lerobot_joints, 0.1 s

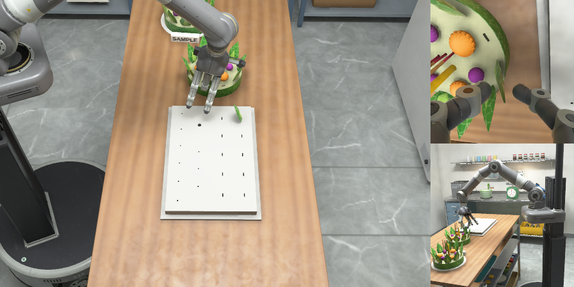R joints 20 48 -2 84 1 67 76, 642 -152 102, -3 28 -96, -61 -76 -20, 26, tips 0 -26 176, 30 122 159, 0 23 178, -30 124 157. Torso joints 869. Base. Camera 183 -1234 1293, 25 55 -80, 92 -40 1
{"j1.pos": 19.6, "j2.pos": 48.4, "j3.pos": -2.4, "j4.pos": 83.6, "j5.pos": 0.8, "j6.pos": 67.4, "j7.pos": 76.1, "grip.pos": 17, "thumb_x.pos": 0.0, "thumb_y.pos": -25.5, "thumb_z.pos": 175.6, "index_x.pos": 30.3, "index_y.pos": 122.4, "index_z.pos": 159.2, "middle_x.pos": 0.0, "middle_y.pos": 23.4, "middle_z.pos": 178.1, "ring_x.pos": -30.3, "ring_y.pos": 124.2, "ring_z.pos": 157.2, "t1.pos": 868.6, "forward.pos": 0.0, "left.pos": 0.0, "turn_left.pos": 0.0}

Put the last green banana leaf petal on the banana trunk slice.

{"j1.pos": 20.1, "j2.pos": 46.7, "j3.pos": -4.1, "j4.pos": 84.0, "j5.pos": 2.8, "j6.pos": 67.8, "j7.pos": 80.3, "grip.pos": 17, "thumb_x.pos": 0.0, "thumb_y.pos": -26.6, "thumb_z.pos": 175.5, "index_x.pos": 30.3, "index_y.pos": 125.1, "index_z.pos": 156.2, "middle_x.pos": 0.0, "middle_y.pos": 23.9, "middle_z.pos": 178.1, "ring_x.pos": -30.3, "ring_y.pos": 123.8, "ring_z.pos": 157.7, "t1.pos": 868.6, "forward.pos": 0.0, "left.pos": 0.0, "turn_left.pos": 0.0}
